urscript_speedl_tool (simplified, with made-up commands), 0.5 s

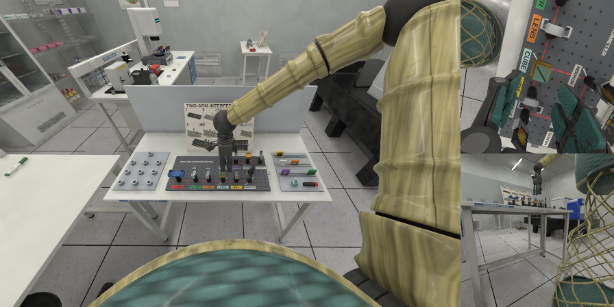R -19 544 473, 0 100 0, 0 0 100, 52. Base. Camera 1559, 0 71 71, 100 0 0

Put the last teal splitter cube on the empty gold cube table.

speedl(in_tool([-0.223, -0.011, -0.005, 0.00, 0.00, 0.00]), a=5)
rq_move(136)
set_base([0.000, 0.000, 0.000])
